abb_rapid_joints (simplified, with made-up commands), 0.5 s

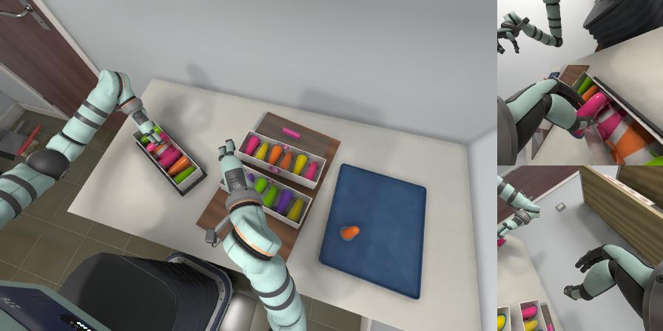R joints 33 37 -1 133 70 -78 27, 492 -144 309, 56 32 -76, 55 54 63, 38, tips 13 14 104, 18 64 105, 3 65 105. L joints 54 30 -12 63 133 -137 -37, 534 197 108, -1 -12 -99, 40 91 -11, 22, tips 13 -22 104, 17 -56 105, 3 -56 105. Torso joints 237. Base. Camera 317 -292 760, 36 22 -91, 43 -90 -5
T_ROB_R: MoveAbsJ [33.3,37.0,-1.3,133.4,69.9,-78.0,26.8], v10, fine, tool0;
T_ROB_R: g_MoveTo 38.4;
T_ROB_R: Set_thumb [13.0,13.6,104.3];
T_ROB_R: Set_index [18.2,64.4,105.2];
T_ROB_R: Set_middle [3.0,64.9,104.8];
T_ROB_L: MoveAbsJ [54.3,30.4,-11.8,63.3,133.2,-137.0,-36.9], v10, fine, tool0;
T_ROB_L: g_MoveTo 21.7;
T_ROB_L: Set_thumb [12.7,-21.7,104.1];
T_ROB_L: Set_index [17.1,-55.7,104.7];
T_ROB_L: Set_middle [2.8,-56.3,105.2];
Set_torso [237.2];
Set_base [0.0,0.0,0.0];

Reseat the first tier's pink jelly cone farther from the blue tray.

T_ROB_R: g_MoveTo 38.8;
T_ROB_R: Set_thumb [13.1,12.7,104.4];
T_ROB_R: Set_index [18.2,63.7,105.2];
T_ROB_L: MoveAbsJ [49.7,26.2,-7.5,61.6,122.6,-132.7,-47.6], v100, fine, tool0;
T_ROB_L: g_MoveTo 7.2;
T_ROB_L: Set_thumb [13.1,-33.1,101.4];
T_ROB_L: Set_index [16.9,-49.1,103.0];
T_ROB_L: Set_middle [3.2,-51.0,103.5];
Set_base [0.1,-0.1,0.0];
